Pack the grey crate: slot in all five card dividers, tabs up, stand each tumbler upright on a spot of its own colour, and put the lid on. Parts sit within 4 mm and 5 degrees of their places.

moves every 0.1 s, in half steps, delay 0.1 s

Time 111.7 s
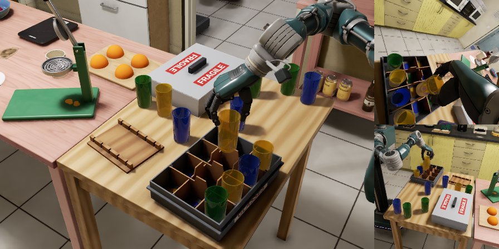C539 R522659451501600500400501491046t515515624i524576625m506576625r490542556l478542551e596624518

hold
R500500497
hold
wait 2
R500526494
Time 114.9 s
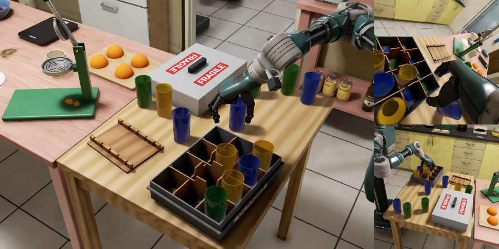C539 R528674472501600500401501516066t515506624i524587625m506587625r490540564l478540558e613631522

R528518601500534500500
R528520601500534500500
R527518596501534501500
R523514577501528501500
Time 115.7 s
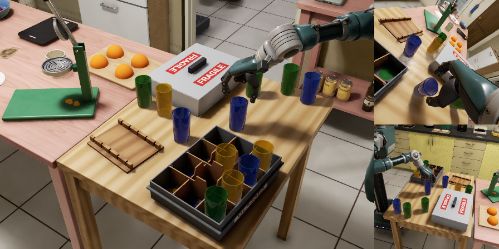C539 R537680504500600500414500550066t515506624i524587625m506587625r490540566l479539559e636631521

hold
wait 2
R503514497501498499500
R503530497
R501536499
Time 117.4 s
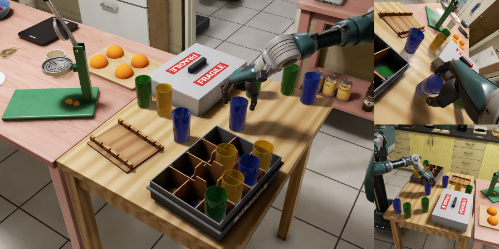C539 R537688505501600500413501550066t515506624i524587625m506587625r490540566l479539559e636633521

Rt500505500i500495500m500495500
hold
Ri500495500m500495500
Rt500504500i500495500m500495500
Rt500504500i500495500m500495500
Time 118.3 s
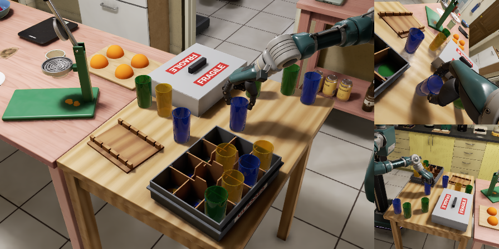C539 R537688505501600500413501550048t515514625i524577625m506576626r490540566l479539559e636633521

Rt500505499i499498499m500498499r500500499
Rt501511499i499496500m500497499r500500497l500500498
Rt501515498i499494499m500494498
R500484497t501513498r500500497l501500497e501486501
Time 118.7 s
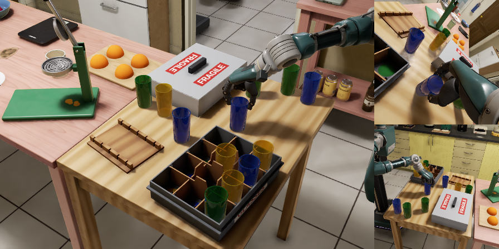C539 R537688505501600500413501550046t515515624i524576625m506576625r490540565l479540558e636633521

R499460496t501514498i499492499m500492498r500500497
R494430486501504501500l501501498
R489412468500508500500r500500497l500500498
R479410447500514500500l500500498
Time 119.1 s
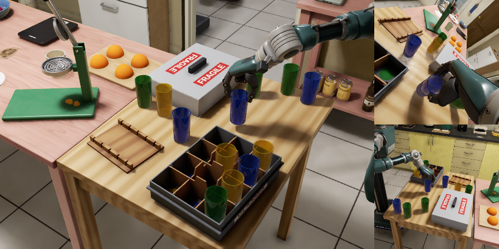C539 R536678503500600500415500552045t515515624i523576625m506575625r490540562l479540555e635630522

R469422428500520500500m500493499r500501497l500500498
R463438414501524499500
R458452405501526499500r500501497l500501498
R457464400500528500500e362476476
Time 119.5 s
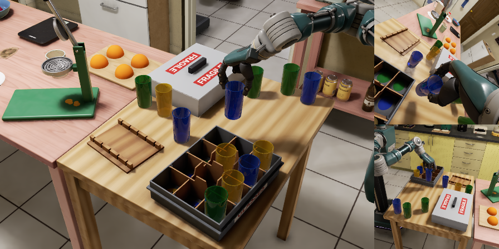C539 R529663488501600500423500564045t515515624i523576626m506575626r490541559l479540553e617627522

R457472398500530500500
R457480398500530500500m500493498r500501499l500501499e372442452
R455488396500528500500e381416436
R455488396500530500500e390408422
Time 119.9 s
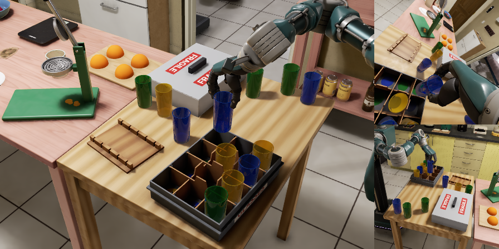C539 R520658468501600501438500579045t515515624i523576626m506575626r490542557l478541552e588620515

R455492393500530500500r499501499e398412407
R455496396500530500500e409416396
R455498396500530500500e421420386
R455500396500528500500e431428375
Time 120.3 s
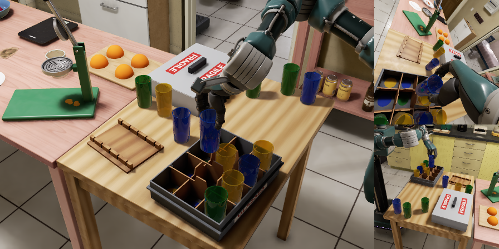C539 R510657446501600501457500590045t515515624i523576626m506575626r489543556l478542551e566601495

R457502398500528500500e438456377
R463508412499526501500e443508404
R472514434499520501500e452544440
R484514462499510501500e468544470
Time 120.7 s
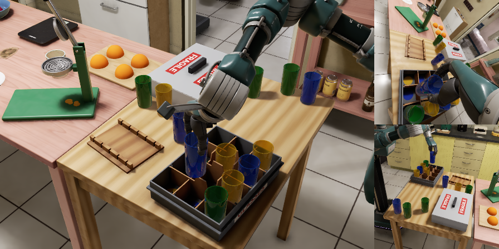C539 R501658427501600501475499597045t515515624i523576626m506575626r489543556l478542551e552592471

R494506483e486522486
R501500496e497508500
hold
hold
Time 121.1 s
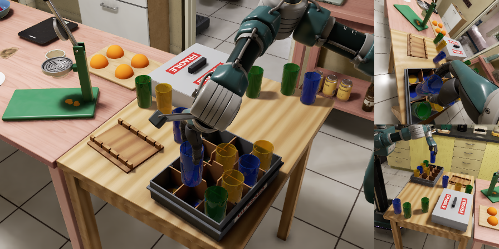C539 R500659423500600501478500598045t515515624i523576626m506575626r489543556l478542551e548598467

hold
hold
R501500501
hold
hold
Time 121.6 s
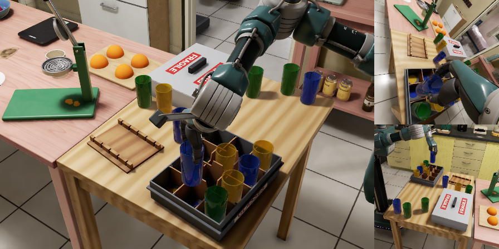C539 R500660424500600500478500597045t515515624i523576626m506575626r489543556l478542551e548598467

hold
R504526499
R506556497501502499500e486546500
R506580497e482574505
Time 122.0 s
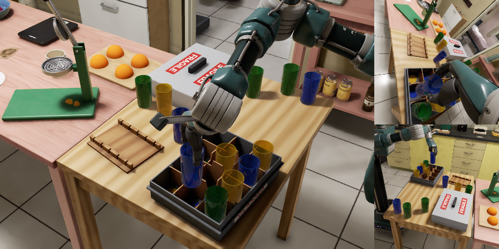C539 R500663424500600501478499598045t515515624i523576626m506575626r489543556l478542551e548599467

R501586499e483594509
R503580500e487584504
R501568499e493566502
R503548497500500503500e497550503
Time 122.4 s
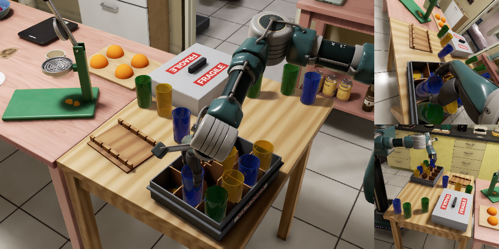C539 R500680424501600501479499598045t515515624i523576626m506575626r489543556l478542551e545616469

R503532497e499540501
R501514499t500514498i500493499e500524503
Re501508501
hold
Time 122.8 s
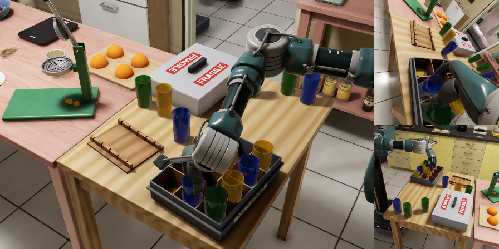C539 R500686424500600501478499598045t515515624i524576626m506575625r489543556l478542551e544624469

hold
R501500499500498500500t500510499i500495499m500495499
Rt500503500i500498500m500498500
Rt500499500i500501500m500501500
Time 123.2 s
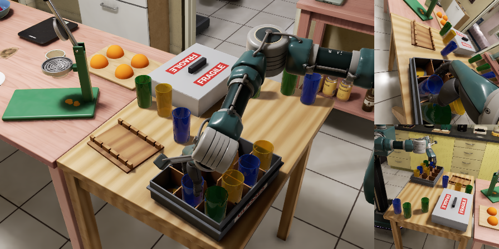C539 R500686424500600501478499598046t515515624i524576625m506575626r489543556l478542551e545624469

Rt500499500
Rt500498500i500502500m500502500
R501496499t500498500i500503500m500503500
R501476499t500495500i500506500m500508500r500499501l500499501
R504456501t500493500i500509500m500510500r501497503l500500503
R514450514500494500500t500495500i499507500r500498506l501498505
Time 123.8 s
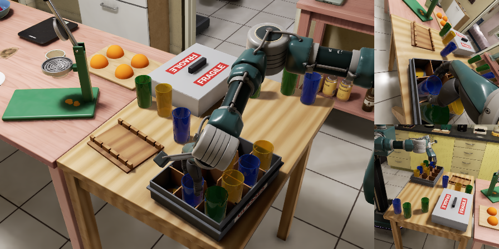C539 R500683424500600501478499597056t515510624i524581626m506581626r490542556l478541552e545623469

R526456528500484500500r500499504l501499503e522450541
R543466547500474500500r500500503l501498505e539422560
R555474561501466499500r500500502e555418572
R562484568501464499500e568446588
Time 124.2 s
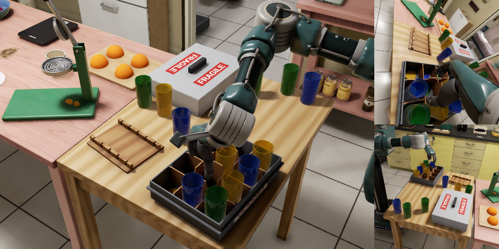C539 R507675431500600501465499594066t515507624i523587626m506587626r490540562l478539557e549612477

R561490567500462500500r500500502l500500502e574472588
R561494567499462499500r500500502e584482589
R561496567501462499500r500500502e592490589
R559498565501462499500r500500502e602498584
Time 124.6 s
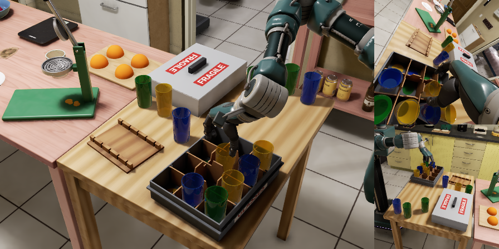C539 R520673446500600501440500580066t515506624i523587626m506587626r490540564l478539559e565604495

R559498565500462500500e618518585
R559500565500462500500
R559502565500462500500
R559502565501462499500
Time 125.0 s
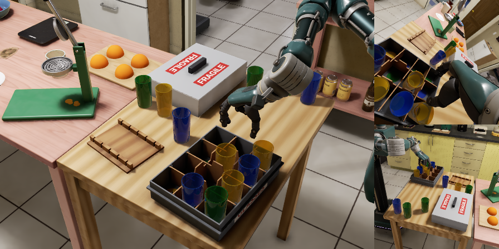C539 R532673460500600501420500561066t515506624i523587626m506587626r490540566l478539560e589606513

R561502567501464499500
R559504568500464500500
R559504568500462500500
R559504568500462500500
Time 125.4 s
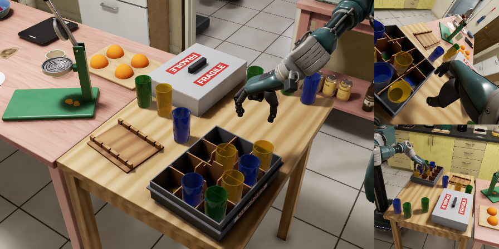C539 R545674474500600500407500537066t515506624i523587626m506587626r490540566l478539560e623613522

R559504565501462499500
R559504565501462499500
R559504568500462500500
R559504568500462500500
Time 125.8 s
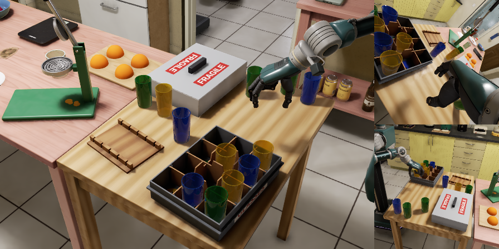C539 R557675489501600500401501511066t515506624i523587626m506587626r490540566l478539560e655622516

R559504568503460500500e581540450
R559504568503460500500
R559504565501460499500
R559504565501460499500
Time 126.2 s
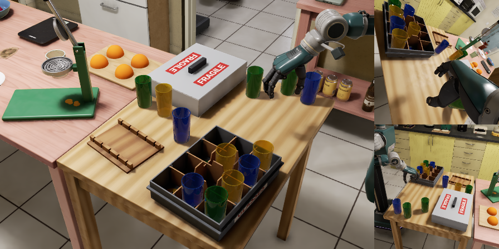C539 R570676503500600500401500483066t515506624i523587626m506587626r490540566l478539560e673630506

R559504565501460499500
R561504567501462499500e511514488
R561504567501462499500e500512497
R558504567500460500500
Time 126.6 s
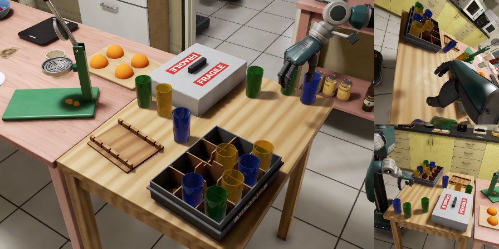C539 R583677518500600500410500457066t515506624i523587626m506587626r490540566l478539560e678633502

R558506567501460499500
R556506565501462499500
R556506563501464499500
R546506550501470499500
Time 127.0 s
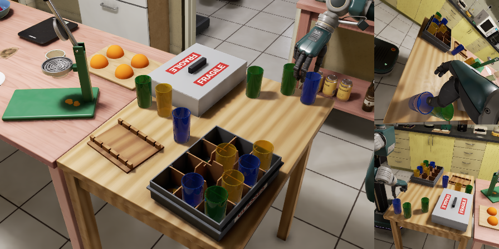C539 R595678532500600500425500434066t515506624i523587626m506587626r490540566l478539560e677633504

R533506535501478499500
R517504517500488497500
hold
hold
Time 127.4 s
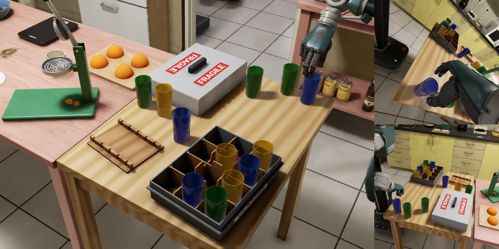C539 R601679539500600500435500424066t515506624i523587626m506587626r490540566l478539560e674631506

hold
R501498499
R501502499e500486500
R499516499501498501500e499484501
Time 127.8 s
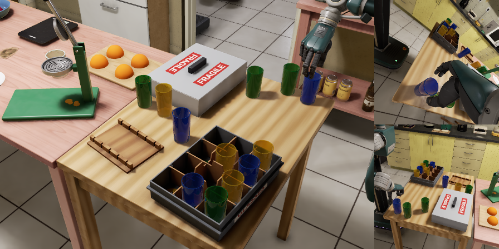C539 R601679539501600500435500424066t515506624i523587626m506587626r490540566l478539560e673630506

R496532499e492492506
R497540500
R497534500
R500522497
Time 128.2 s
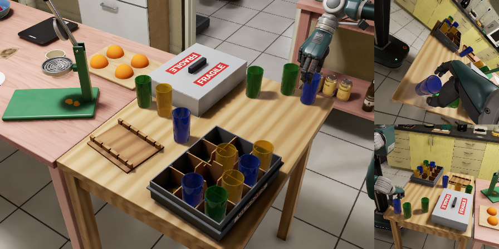C539 R600686539500600500435500424066t515506624i523587626m506587626r490540566l478539560e673629507

hold
hold
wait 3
R499496496
hold
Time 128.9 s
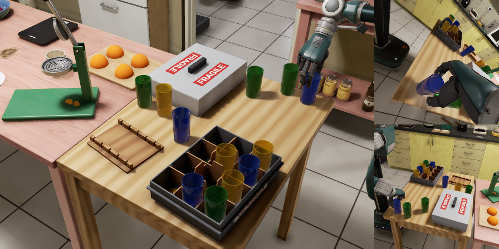C539 R600688539500600500435501424066t515506624i523587626m506587626r490540566l478539560e672628507

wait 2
Rt500505500i500496500m500495500
hold
Rt500505500i500496500m500495500
Rt500504500i500496500m500495500
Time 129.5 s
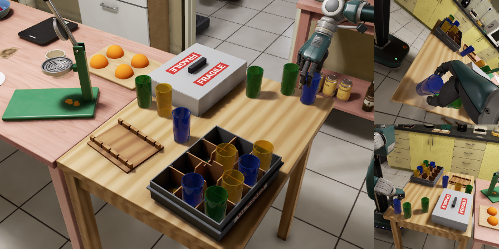C539 R600688539500600500435501424059t515510624i523584626m506584626r490540566l478539560e672628507

Rt500504500i500495500m500494500
Rt500504500
Rt500504500i500495500m500494500
Rt500499500i500495500m500494500
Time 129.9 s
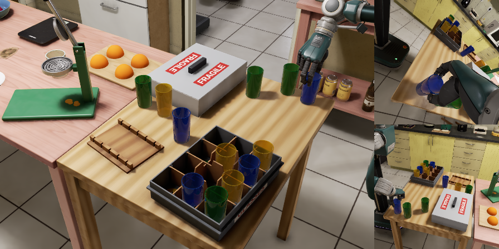C539 R600688539500600500435501424050t515514624i523579626m506578626r490540566l478539560e672628507

Rt500503500i500499500m500498499
Rt501509499i500498499m500498498r500501498l501500498
Rt501516498i500497499m500497498r500500497
Ri500495499m500495498l501500497
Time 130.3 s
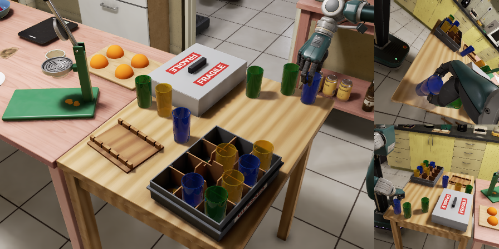C539 R600688539500600500435501424048t515514625i524578626m506576625r490540566l478539559e672628507

R500488494i499493499m500492498r500500497
R496468490500502500500i499492499r500500497l501500497
R483452475500508500500
R461446451500516500500m500492499r500500497l500500498
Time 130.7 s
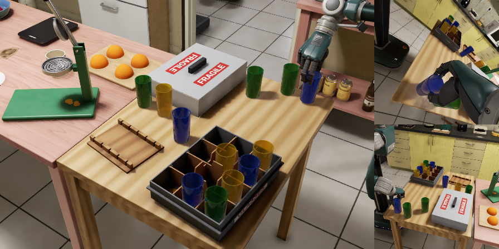C539 R600685538500600500435500424046t515516624i524578625m506576625r490540562l479539556e673629507

R442452430500524500500l500500498
R432458418500526500500
R429464415499528501500r500501498l500501498
R428468414499530501500
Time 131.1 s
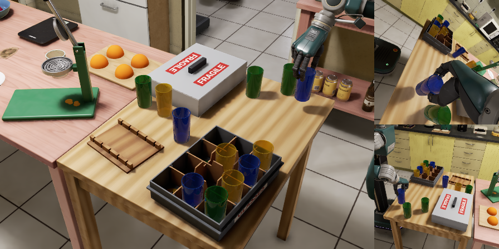C539 R589676526501600501425501434046t515515624i524577625m506576626r490540559l479539554e675629505

R426472412499530501500e489496509
R426474412499530501500t500514498i499494499m500493498r500501499l500501499e476494516
R425476414499530501500
R425476414500530500500
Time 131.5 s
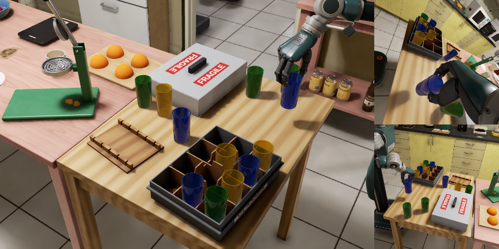C539 R573670508501600500412501452046t515515624i524577625m506576626r490541557l478540552e672627508

R426476412500530500500r499501499l500501499
R427478411499530501500
R426478412499530501500
R426478412499530501500e402448533
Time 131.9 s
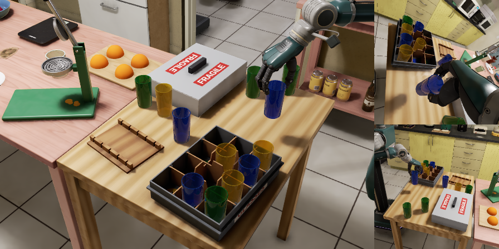C539 R557665491501600500404501471046t515515624i524577625m506576625r490542556l478542551e659622515

R425478411499530501500e385442528
R426476412499530501500e373438517
R433482419499528501500e379450508
R448484436500524500500
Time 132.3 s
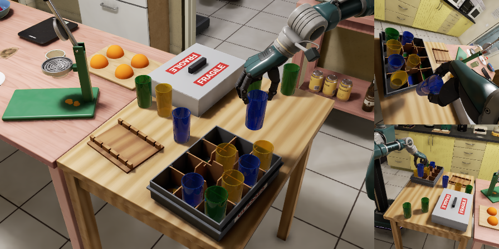C539 R541661473501600500400501492046t515515624i524577625m506576625r490542556l478542551e634610521

R467492457500516500500
R485494480
hold
hold
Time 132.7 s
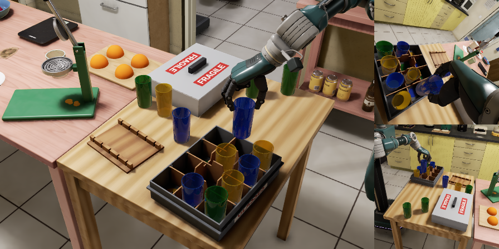C539 R533659464501600500400501504046t515515624i524577625m506576625r490542556l478542551e618603520

hold
hold
hold
R501500496
hold
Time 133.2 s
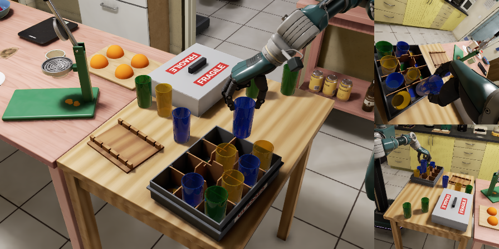C539 R533659464501600500400501504046t515515624i524577625m506576625r490542556l478542551e618604520

hold
R500500497
hold
R500504497
R500526497
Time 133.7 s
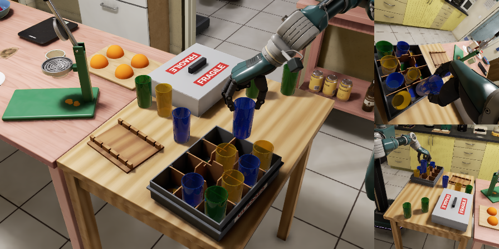C539 R533659464501600500400501504046t515515624i524577625m506576625r490542556l478542551e618604520

R500554497501500499500
R500580497
R500590497e485538505
R500584497
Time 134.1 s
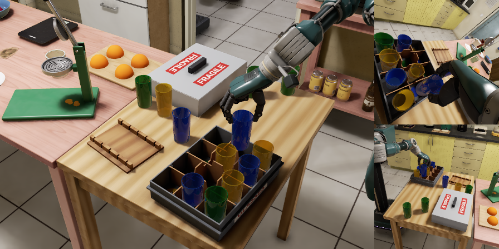C539 R533672464501600500400501504046t515515624i524577625m506576625r490542556l478542551e615608521

R500570497500500500500
R501552496
R501534496
R500516497
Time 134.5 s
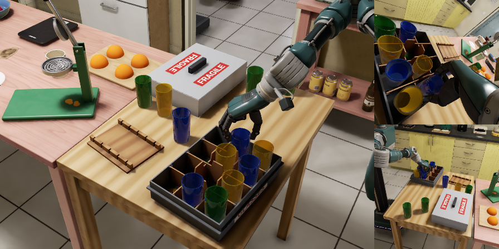C539 R533686464502600500400502504046t515515624i524577625m506576625r490542556l478542551e612616521

hold
R501502499
hold
Rt501510499i500496500m500495499r500501500
Rt500503500i500499500m500498500
Rt500499500i500501500m500501500r500499500
R501502499500498500500t500499500i500501500r500499500
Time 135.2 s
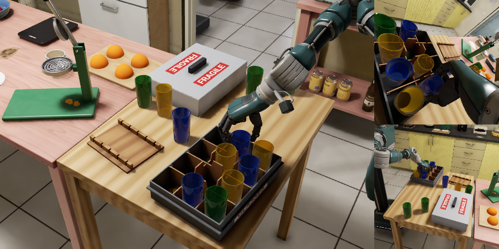C539 R533687464501600501400501504047t515515624i524577625m506576625r490543556l478542551e612617521

R501502499t500499500i500502500m500502500
Rt500498500i500503500m500503500
R500496497t500495500i500506500m500507500r500500501l500499501
R501474499t500493500i500507500m500509500r500498503
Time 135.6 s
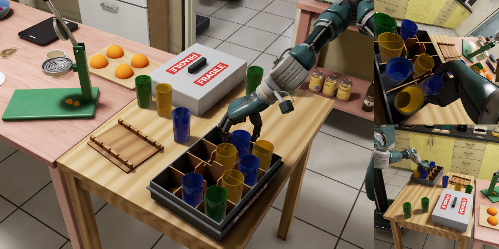C539 R533687464501600500400501503051t515512624i524579625m506578625r490542556l478542551e612617522

R504448501t500495500i500506500r500499506l501498505
R515438520501492499500l501499503e547466500
R526444542501482499500r500500503l501499506
R538458561500472500500m500501500r500500502
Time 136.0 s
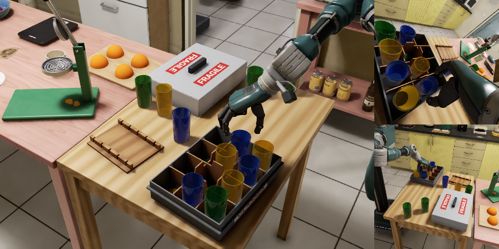C539 R534679466502600501400502501065t515507624i524586625m506586625r490540561l478540555e617613522

R547472575500464500500r500500502l500499504
R550484581500462500500r500500502l500500502
R547492581500460500500r500500502
R548500580500460500500r500500502
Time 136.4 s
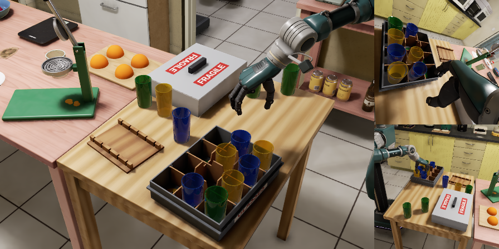C539 R543672481502600501402502478066t515506624i524587625m506587625r490540564l478539559e640615520

R548504580501460501500
R551506580501460501500
R550508581500460500500
R548510580501460499500
